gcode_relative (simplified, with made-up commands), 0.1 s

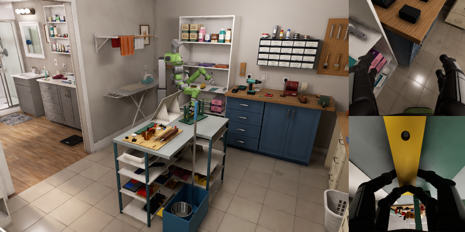R 206 -725 44, -28 -32 -90, 76 -65 -1, 34, tips 18 -25 146, 18 26 146, -18 7 146, -18 -4 146. L 597 190 185, 71 0 -71, 0 -100 0, 126, tips 18 74 147, 18 -74 147, -18 -74 147, -18 74 147. Base. Camera 51 -3029 896, 0 94 -35, 100 0 1

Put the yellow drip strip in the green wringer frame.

T1 G91 G1 X0.2 Y-0.3 Z-1.2 A0.0 B0.0 C0.0 S19.8
